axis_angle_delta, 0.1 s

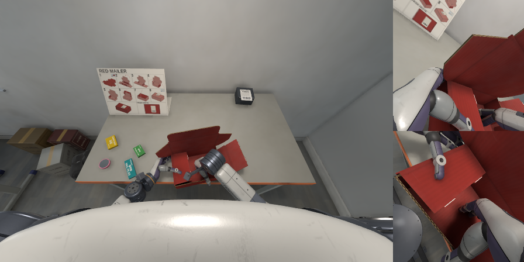R 305 -34 821, -33 -19 -92, 80 46 -38, 96, tips 16 -10 123, 21 104 125, 4 115 123, -13 107 121, -28 104 103. L 365 98 863, 27 -93 -26, -95 -31 11, 96, tips 14 16 120, 20 -104 124, 4 -106 125, -12 -107 121, -28 -105 102. Base. Head 0 56. Camera 119 0 1496, 56 0 -83, 0 -100 0

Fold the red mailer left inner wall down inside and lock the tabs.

right position: -0.3 -0.2 -0.7; rotation: -0.37 0.92 0.10 2.4; thumb: 0.0 0.2 0.0; index: 0.0 0.2 0.0; middle: 0.2 -0.5 0.2; ring: 0.0 0.0 0.0; little: 0.0 0.2 0.0
left position: 0.0 -0.2 -0.3; rotation: 0.67 -0.18 0.72 0.1; thumb: -0.4 -0.1 0.0; index: -0.1 0.1 0.0; middle: 0.0 0.0 0.0; ring: 0.0 0.0 0.0; little: 0.0 0.1 0.1
base: 0.0 0.0 0.0
head: -0.1 0.0
